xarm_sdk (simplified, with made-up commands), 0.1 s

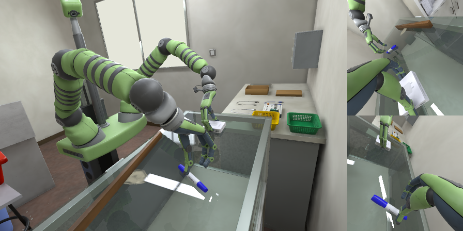R 787 -320 59, 11 -10 -99, 50 86 -4, 45, tips 15 11 146, 23 71 144, 6 72 143. L 721 47 20, 31 0 -95, 0 100 0, 87, tips 15 11 143, 22 -91 144, 6 -91 144. Camera 990 -716 385, -50 79 -35, 86 49 -12
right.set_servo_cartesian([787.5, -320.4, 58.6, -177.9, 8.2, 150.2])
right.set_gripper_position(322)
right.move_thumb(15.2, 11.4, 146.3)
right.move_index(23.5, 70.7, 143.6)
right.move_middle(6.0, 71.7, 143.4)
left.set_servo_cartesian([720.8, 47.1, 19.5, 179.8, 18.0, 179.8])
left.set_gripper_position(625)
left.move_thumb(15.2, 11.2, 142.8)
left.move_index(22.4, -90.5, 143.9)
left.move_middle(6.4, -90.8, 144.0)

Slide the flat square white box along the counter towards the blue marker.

right.set_servo_cartesian([788.4, -322.4, 45.2, -177.9, 8.2, 150.2])
right.set_gripper_position(242)
right.move_thumb(15.2, 16.2, 146.2)
right.move_index(23.5, 65.8, 143.6)
right.move_middle(6.0, 66.9, 143.4)
left.set_servo_cartesian([721.1, 47.0, 18.7, 179.9, 18.0, 179.9])
left.set_gripper_position(620)
left.move_thumb(15.2, 11.3, 142.7)
left.move_index(22.4, -91.0, 144.4)
